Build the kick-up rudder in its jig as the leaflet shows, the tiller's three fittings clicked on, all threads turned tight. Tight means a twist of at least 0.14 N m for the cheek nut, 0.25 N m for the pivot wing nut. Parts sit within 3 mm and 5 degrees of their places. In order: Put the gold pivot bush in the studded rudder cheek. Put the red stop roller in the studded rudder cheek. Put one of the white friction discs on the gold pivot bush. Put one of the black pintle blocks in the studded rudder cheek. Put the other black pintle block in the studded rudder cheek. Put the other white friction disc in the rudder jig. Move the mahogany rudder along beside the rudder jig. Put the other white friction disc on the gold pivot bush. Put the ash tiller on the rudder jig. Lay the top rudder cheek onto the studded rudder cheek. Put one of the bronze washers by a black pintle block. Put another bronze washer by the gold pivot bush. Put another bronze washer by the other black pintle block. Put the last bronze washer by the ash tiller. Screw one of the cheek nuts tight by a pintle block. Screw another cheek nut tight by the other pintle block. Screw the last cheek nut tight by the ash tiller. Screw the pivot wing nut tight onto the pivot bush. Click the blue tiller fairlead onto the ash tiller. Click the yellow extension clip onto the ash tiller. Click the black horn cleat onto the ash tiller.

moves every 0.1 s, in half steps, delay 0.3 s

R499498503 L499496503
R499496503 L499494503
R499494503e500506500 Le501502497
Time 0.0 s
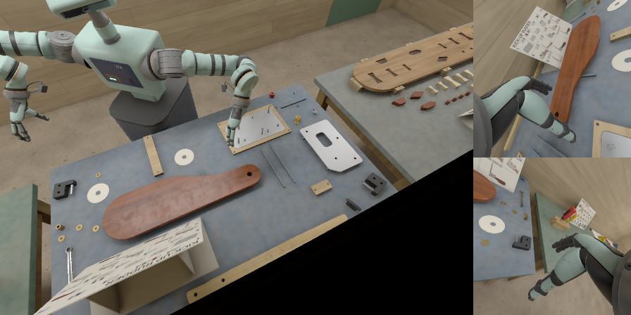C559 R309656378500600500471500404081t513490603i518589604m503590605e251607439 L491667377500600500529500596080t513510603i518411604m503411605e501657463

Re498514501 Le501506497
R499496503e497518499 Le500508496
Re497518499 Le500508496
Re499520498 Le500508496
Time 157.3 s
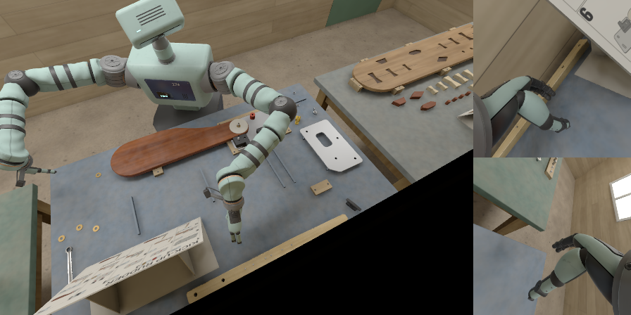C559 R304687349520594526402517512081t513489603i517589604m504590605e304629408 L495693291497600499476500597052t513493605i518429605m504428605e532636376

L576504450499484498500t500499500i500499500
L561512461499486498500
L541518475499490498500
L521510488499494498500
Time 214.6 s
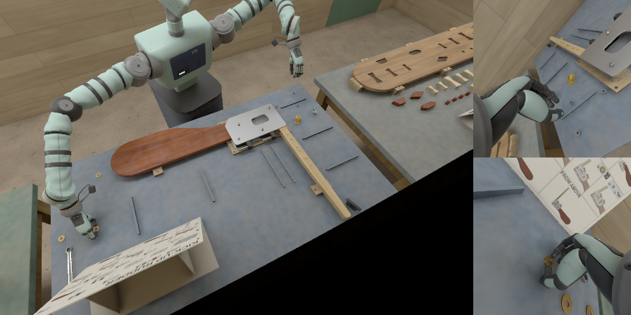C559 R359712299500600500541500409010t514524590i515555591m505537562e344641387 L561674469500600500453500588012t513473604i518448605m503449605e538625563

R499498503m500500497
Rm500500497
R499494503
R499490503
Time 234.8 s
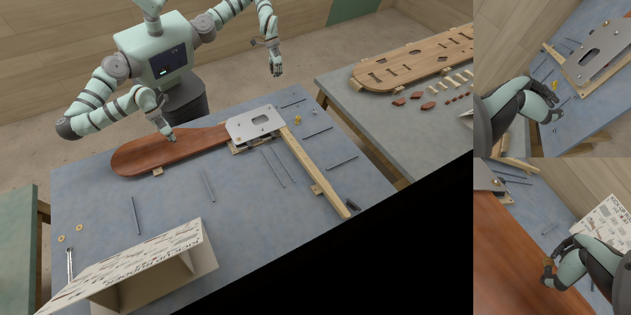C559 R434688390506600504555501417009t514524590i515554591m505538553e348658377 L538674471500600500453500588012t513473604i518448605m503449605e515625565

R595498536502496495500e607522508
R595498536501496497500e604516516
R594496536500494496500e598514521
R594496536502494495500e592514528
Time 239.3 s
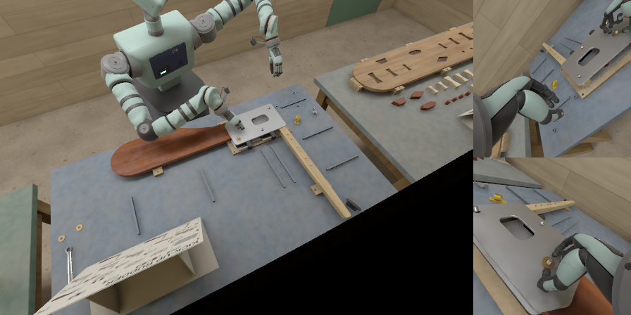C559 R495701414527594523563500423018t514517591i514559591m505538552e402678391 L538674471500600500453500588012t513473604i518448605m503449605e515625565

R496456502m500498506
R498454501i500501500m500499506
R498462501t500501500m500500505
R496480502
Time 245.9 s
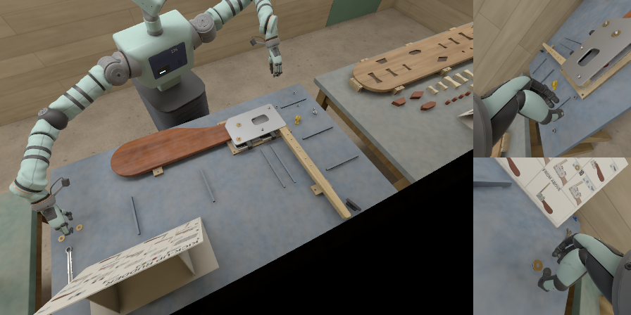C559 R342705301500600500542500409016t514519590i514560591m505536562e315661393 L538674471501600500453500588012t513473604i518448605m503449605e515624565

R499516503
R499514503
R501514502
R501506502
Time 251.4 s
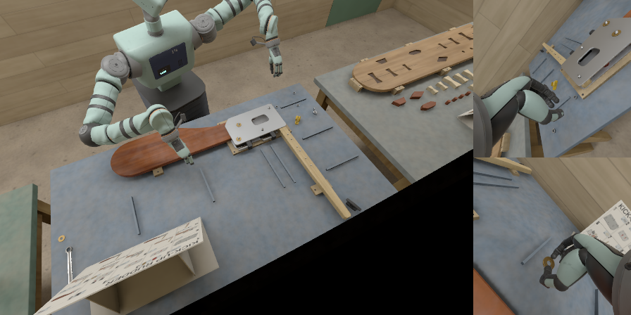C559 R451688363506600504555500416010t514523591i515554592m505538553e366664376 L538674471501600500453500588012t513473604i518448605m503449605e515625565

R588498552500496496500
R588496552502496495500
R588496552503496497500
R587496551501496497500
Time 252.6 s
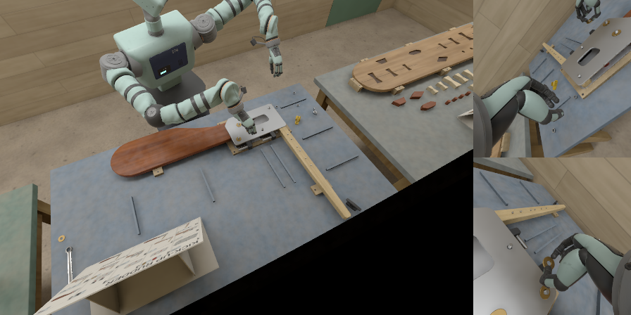C559 R511688399509599508562501422010t514523591i515554592m505538553e422659401 L538674471500600500453500588012t513473604i518448605m503449605e515625565

R505526502
R497516499501500497500
hold
R496498500
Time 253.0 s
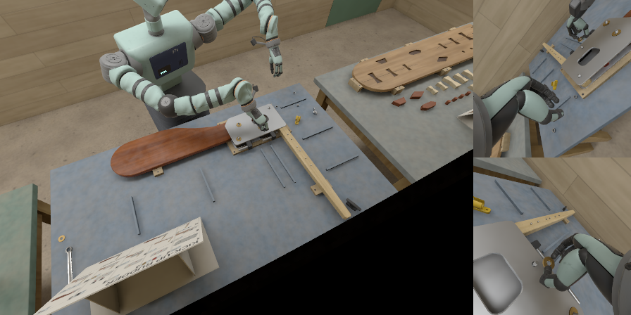C559 R520695404509599508564500423010t514523591i515554592m505538553e426661408 L538674471500600500453500588012t513473604i518448605m503449605e515625565

hold
hold
hold
hold
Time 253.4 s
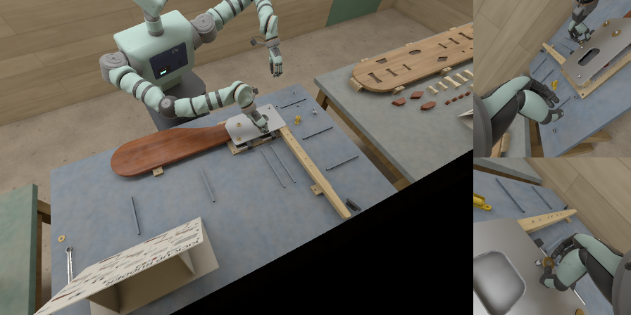C559 R520697404510599508563500423010t514523591i515554592m505538553e426662408 L538674471500600500453500588012t513473604i518448605m503449605e515625565

R496498500
R495498498
R495496498
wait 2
R501496508
R506498513
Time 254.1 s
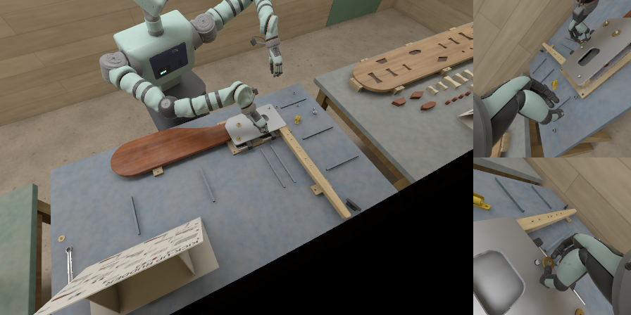C559 R520697403510599509563500423010t514523591i515554592m505538553e426662407 L538674471500600500453500588012t513473604i518448605m503448605e515625565

R508498512
R507498510
R501502506
R496504502
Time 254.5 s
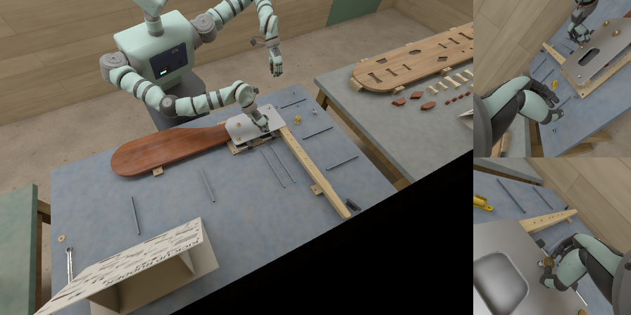C559 R522697405510599509563500423010t514523591i515554592m505538553e427661410 L538674471500600500453500588012t513473604i518448605m503449605e515625565

R496506500
R496508500
R496512500
R497516499
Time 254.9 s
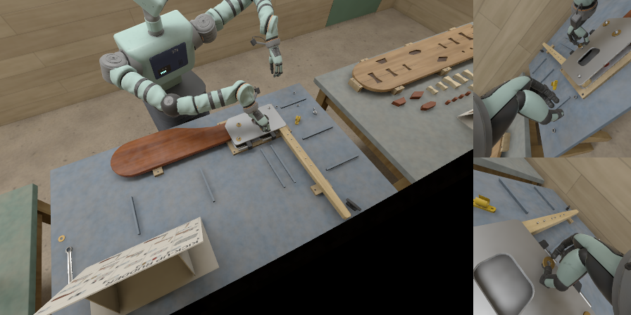C559 R522698406510599509563500423010t514523591i515554592m505538553e428662410 L538674471500600500453500588012t513473604i518448605m503449605e515625565

R497510499
hold
hold
Rt500505498i501495498
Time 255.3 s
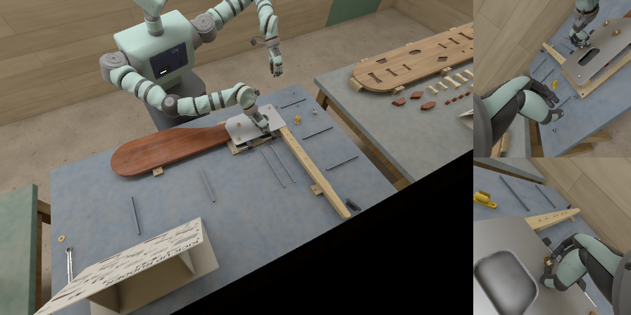C559 R522701406510599509563500423010t514523591i515553591m505538553e428663411 L538674471500600500453501588012t513473604i518448605m503449605e515625565

Rt500502499i500498499
Rt500499500i500501500
Rt500498500
Rt500497500i500503500
Rt499497500
Rt499496501i499504500
Rt499496501
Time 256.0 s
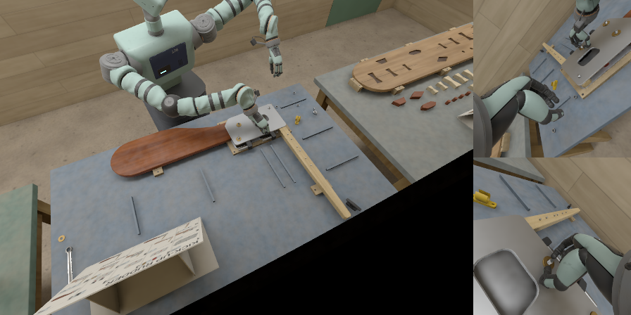C559 R522701406510599509563500423011t515522590i515554591m505538553e428663411 L538674471500600500453500588012t513473604i518448605m503449605e515625565

R496494502t499496501
R496486502
R496478502
R496468502t500501500i500501500m500499504
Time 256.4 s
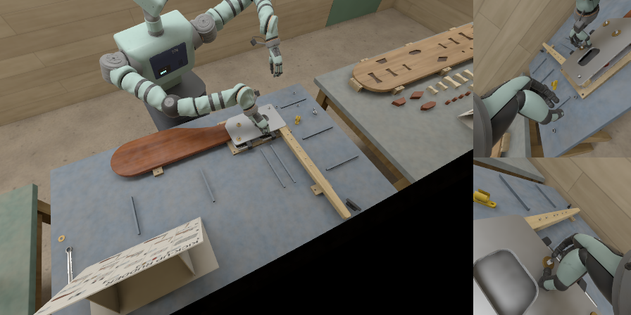C559 R522701406510599509563500423017t514519591i514558591m505538553e428663411 L538674471500600500453501588012t513473604i518448605m503449605e515625565

R496460500t501502499m500500505
R496456500m500500505
R496456500m500500505
R496470502t500501500m500499504
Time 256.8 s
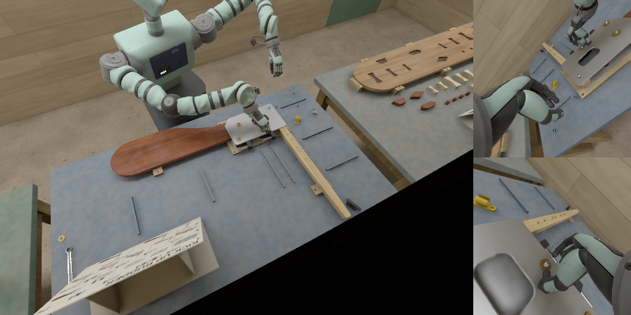C559 R522695406510599509563500423018t514518591i514559591m505537556e428660410 L538674471500600500453501588012t513473604i518448605m503449605e515625565

R496488502m500499503
hold
Rm500500501
hold
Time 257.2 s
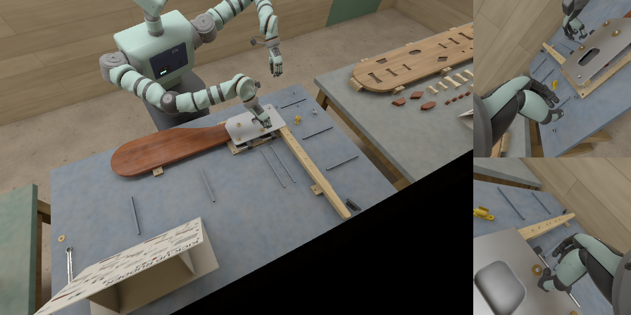C559 R522690406510599509563500423016t514519591i514559591m505537562e429658410 L538674471500600500453500588012t513473604i518448605m503449605e515625565

hold
R474494486500504500500
R447494471500506500500
R427498461500510500500e448520440
R414498451499512503500
R408496447499514503500
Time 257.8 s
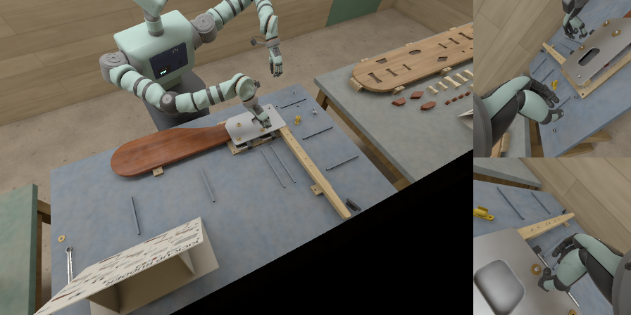C559 R519689404510599508562500422016t514519591i514559591m505537562e425660405 L538674471500600500453501588012t513473604i518448605m503449605e515625565

R405496446499514503500
R405496446500514504500
R405498446500514504500
R405498446500514504500
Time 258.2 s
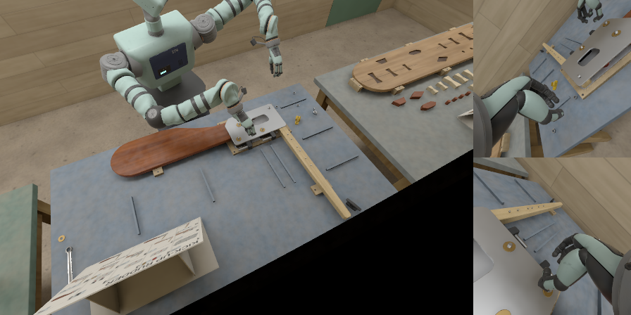C559 R501689393511599506554499416016t514519591i514559591m505537562e410665391 L538674471500600500453501588012t513473604i518448605m503449605e515625565

R407496446502514504500
R407496446501514502500
R405496446499514503500
R405496446500514504500
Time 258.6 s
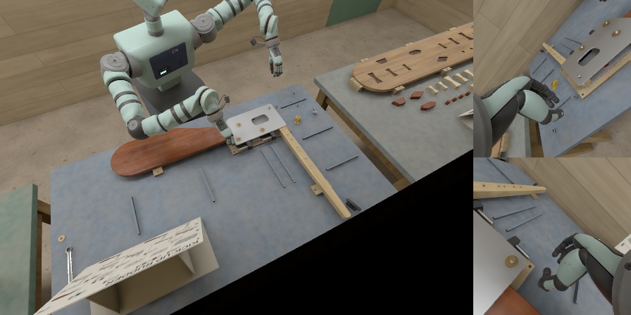C559 R481689381510599505546499411016t514519591i514559591m505537562e393667382 L538674471500600500453501588012t513473604i518448605m503449605e515625565

R405496446500514504500
R405498446500514504500
R407498446499514503500
R407498446499514503500
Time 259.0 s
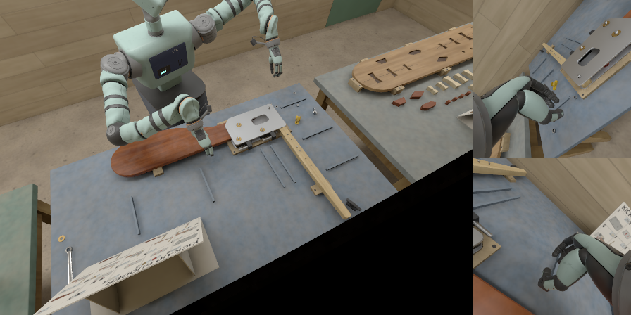C559 R461689369509599503536500407016t514519591i514559591m505537562e374666377 L538674471500600500453501588012t513473604i518448605m503449605e515625565

R405496446500516504500
R405496446501516502500
R408496447501514502500
R408496447499512503500
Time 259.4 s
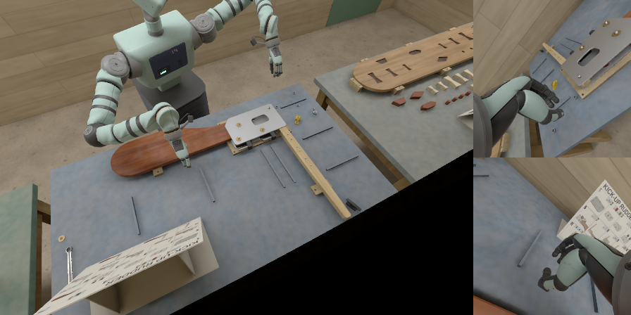C559 R440689357508600502526500403016t514519591i514559591m505537562e355663376 L538674471500600500453501588012t513473604i518448605m503449605e515625565

R408496447499514503500
R409496449499514503500
R409498449500514504500
R410498447499514503500
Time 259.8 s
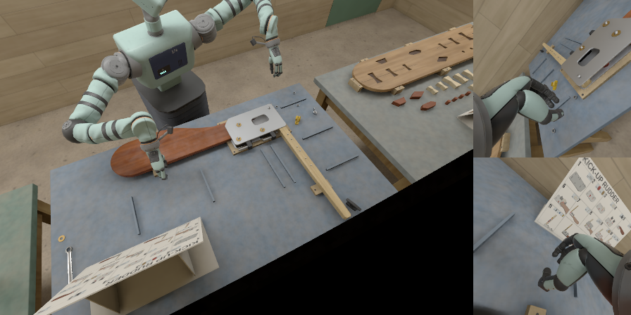C559 R420688344507600501516500401016t514519591i514559591m505537562e338658379 L538674471500600500453501588012t513473604i518448605m503449605e515625565

R410496447499514503500
R408496447499514503500
R409496449499514503500e464482523
R409496449499514503500e472484520
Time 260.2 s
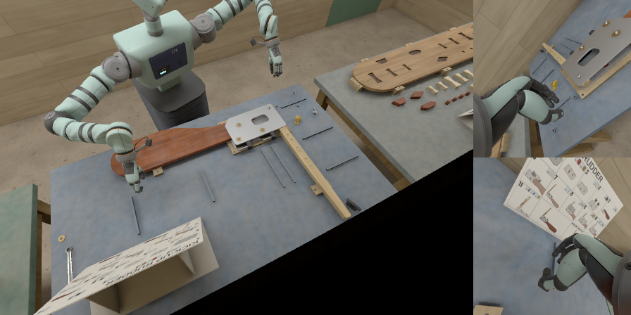C559 R400688332506600500505500400016t514519591i514559591m505537562e326652385 L538674471500600500453501588012t513473604i518448605m503449605e515625565

R409496449499514503500e477482517
R409496449501514502500e485488511
R409496449501514502500
R409498449499514503500
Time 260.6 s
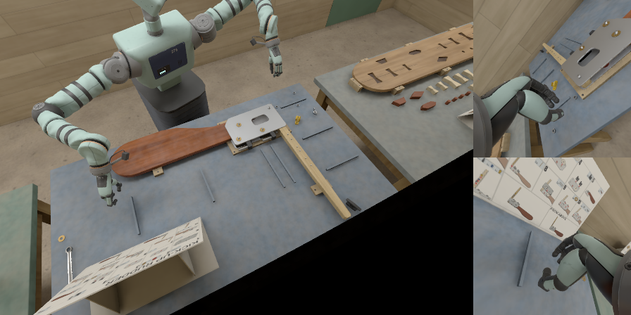C559 R377688319504600500493500400016t514519591i514559591m505537562e319647389 L538674471500600500453500588012t513473604i518448605m503449605e515625565

R411496448497514503500
R411496448499514503500
R411498448499514503500
R411504450499514503500
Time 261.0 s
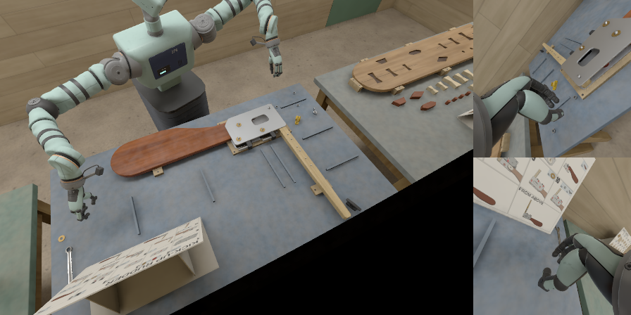C559 R360688308503600500484501401016t514519591i514559591m505537562e317646391 L538674471500600500453501588012t513473604i518448605m503449605e515625565

R414512451499514503500
R430530462499514503500
R450546472499512503500
R474548486
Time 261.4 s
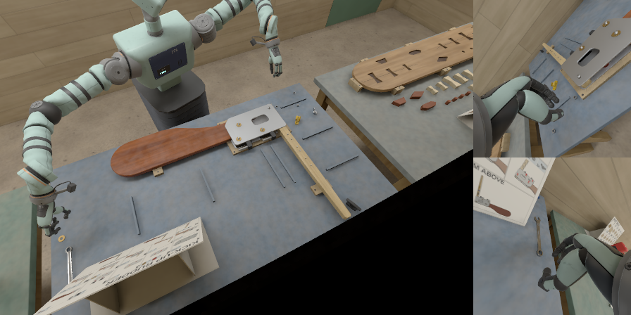C559 R340689296502600500474501404016t514519591i514559591m505537562e320650388 L538674471501600500453501588012t513473604i518448605m503449605e515625565

R494542496499504503500
R501524502499502503500
hold
R502498504
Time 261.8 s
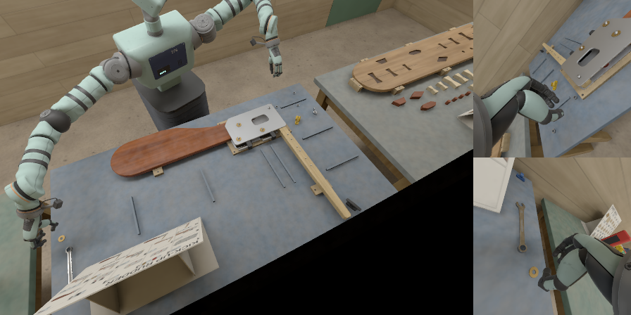C559 R330699290501600500467501406016t514519591i514559591m505537562e325656386 L538674471501600500453500588012t513473604i518448605m503449605e515625565

hold
hold
hold
hold
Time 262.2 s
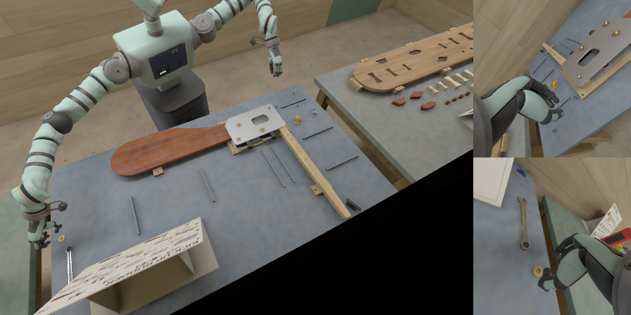C559 R330701290500600500467500406016t514519591i514559591m505537562e325657386 L538674471501600500453500588012t513473604i518448605m503449605e515625565

R502496505
R504496505
R502496504
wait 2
R493512503
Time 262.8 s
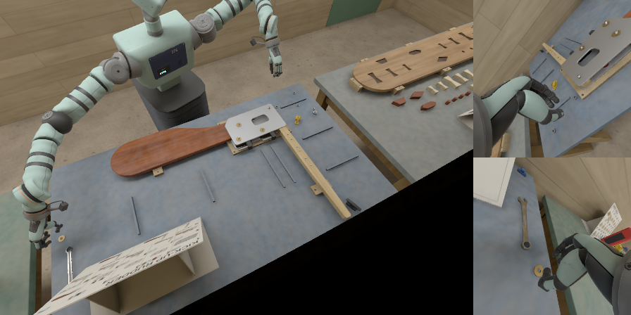C559 R331701290500600500467500406016t514519591i514559591m505537562e324657386 L538674471501600500453500588012t513473604i518448605m503449605e515625565

R486526504
R488532503
R493530503498500501500
R497524503
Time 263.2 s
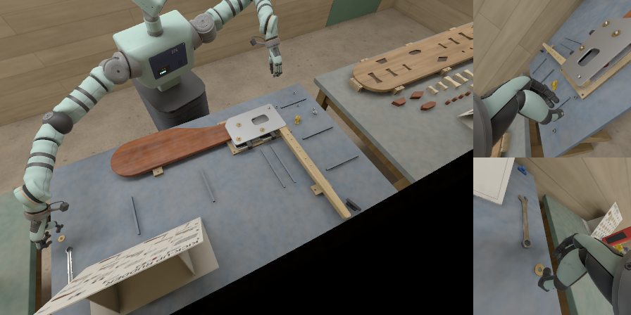C559 R329705291500600500467500406016t514519591i514559591m505537562e324658386 L538674471501600500453500588012t513473604i518448605m503449605e515625565

R500518504
R500516504
R499514503
hold
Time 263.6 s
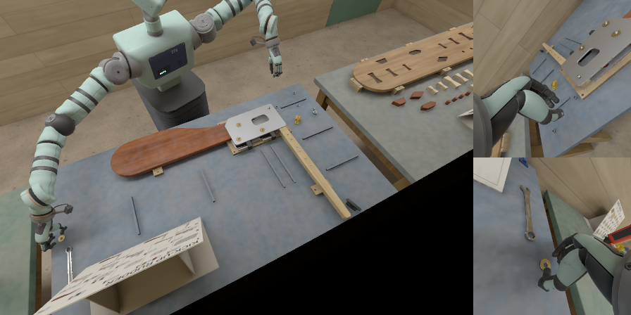C559 R329711291500600499467500406016t514519591i514559591m505537562e324661387 L538674471501600500453500588012t513473604i518448605m503449605e515625565

R501502502
Rt500499500i500501501
R499502503
hold
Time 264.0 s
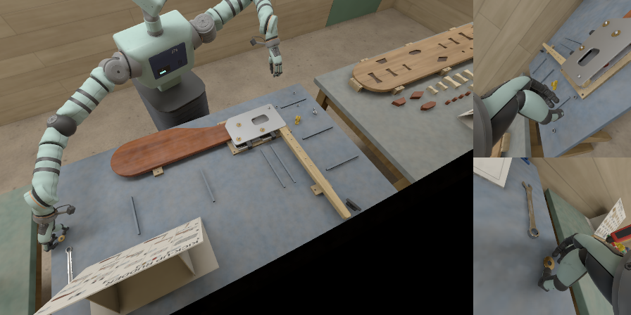C559 R329712291500600499467499406016t514520590i514559591m505537562e325662386 L538674471501600500453501588012t513473604i518448605m503449605e515625565

Rt500502501i500498501
Rt500504501i500496501
hold
R499502503t501504500i501495500
Ri501495500
Ri500497501
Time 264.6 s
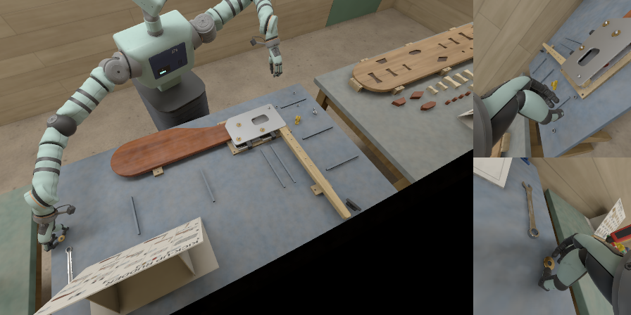C559 R329712291500600499467499406012t514522591i514556591m505537562e325662386 L538674471500600500453501588012t513473604i518448605m503449605e515625565

Rt500500499i500499499
Rt500502499i500497499m500500498
R499502503m500500497
R499500503t500504499i500496499
Rt500503499m500500497
hold
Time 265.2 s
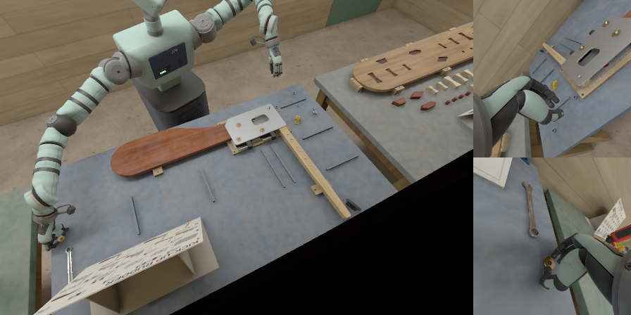C559 R329713291500600499467499406011t514522590i515555591m505537561e325662386 L538674471500600500453500588012t513473604i518448605m503449605e515625565

R499500503
R499496503
R499492503
R499484503m500500498
R501478502
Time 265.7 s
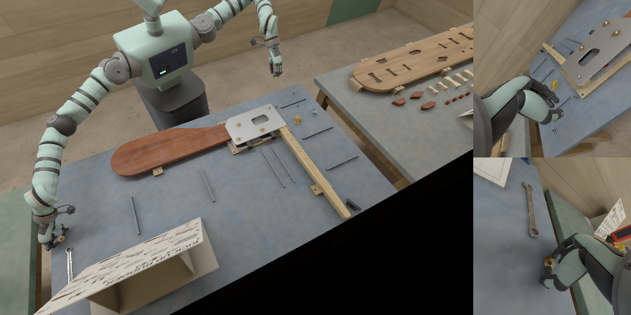C559 R329712291500600499467499406010t514523590i515554591m505537558e324662387 L538674471500600500453500588012t513473604i518448605m503449605e515625565

R501476502t500502499
R499476503
hold
R499488503
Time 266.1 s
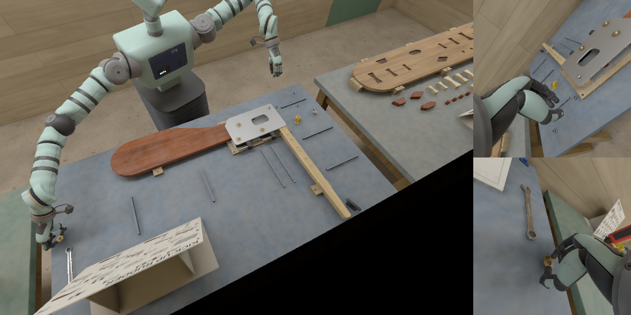C559 R329709291500600499467499406010t514523590i515554591m506537556e324660386 L538674471501600500453500588012t513473604i518448605m503449605e515625565

R499466503
R499442503
R500432504
R502438504
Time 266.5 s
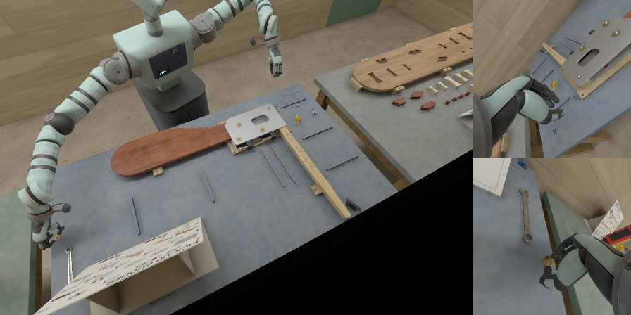C559 R328705291500600499467499406010t514523591i515554591m506537556e323658387 L538674471501600500453500588012t513473604i518448605m503449605e515625565

R501462502
hold
hold
hold
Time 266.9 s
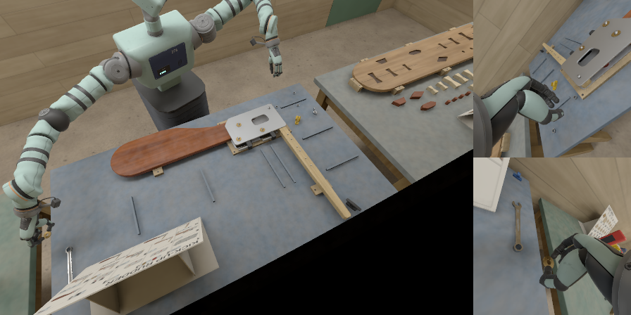C559 R329693291500600499467499406010t514523590i515554591m506537556e323654386 L538674471501600500453501588012t513473604i518448605m503449605e515625565

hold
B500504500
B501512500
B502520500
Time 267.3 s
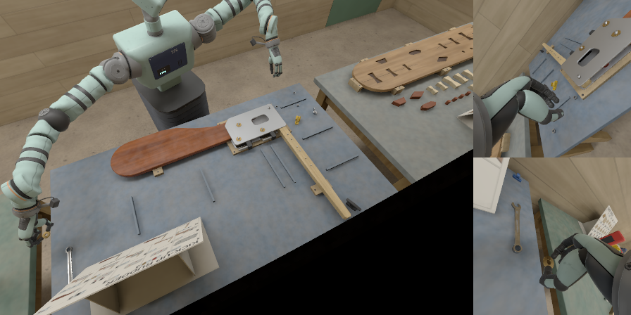C559 R329693290500600499467499406010t514523590i515554591m506537556e323654386 L538674471501600500453500588012t513473604i518448605m503449605e515625565

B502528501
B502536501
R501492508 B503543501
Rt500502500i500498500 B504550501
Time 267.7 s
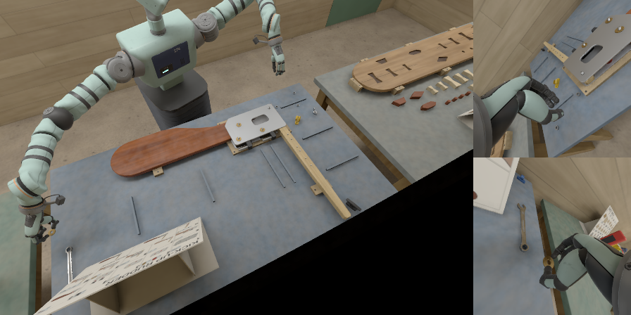C559 R335694295500600500467500406009t514523590i515553591m506537556e330654391 L544674475501600500453500588012t513473604i518448605m503449605e522625570

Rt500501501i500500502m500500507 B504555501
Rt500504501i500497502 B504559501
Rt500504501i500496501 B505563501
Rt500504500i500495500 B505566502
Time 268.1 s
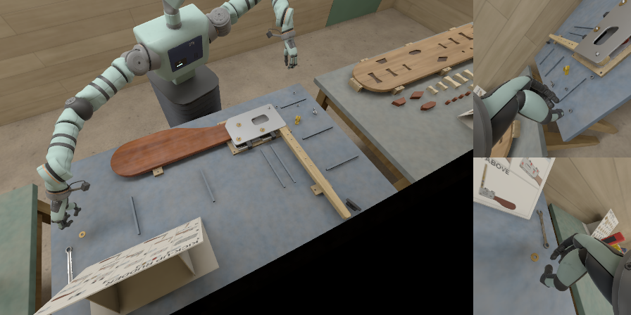C559 R354694308500600500467500406005t514525590i515550591m506537557e348653404 L562674489501600500453500588012t513473604i518448605m503449605e539625583

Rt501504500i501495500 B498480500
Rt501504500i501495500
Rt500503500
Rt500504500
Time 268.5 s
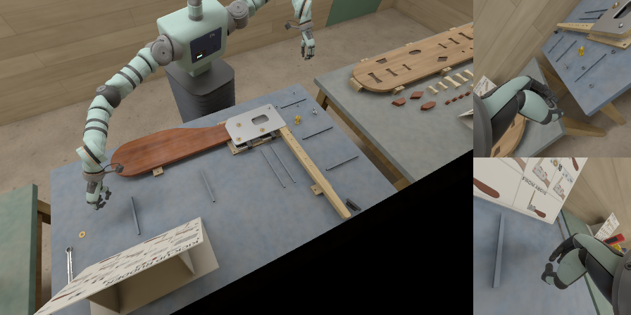C559 R375686324497600497467496406000t514529591i516546592m506537563e362654415 L585677504497600498453501588012t513473604i518448605m503449605e555625593

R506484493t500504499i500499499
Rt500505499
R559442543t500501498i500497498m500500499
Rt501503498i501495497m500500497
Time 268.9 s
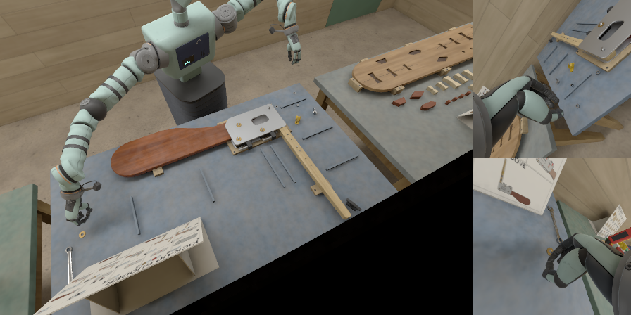C559 R354698308502600501467502406000t515533591i516543592m506537563e353654407 L562671489503600501453500588012t513473604i518448605m503448605e544624587

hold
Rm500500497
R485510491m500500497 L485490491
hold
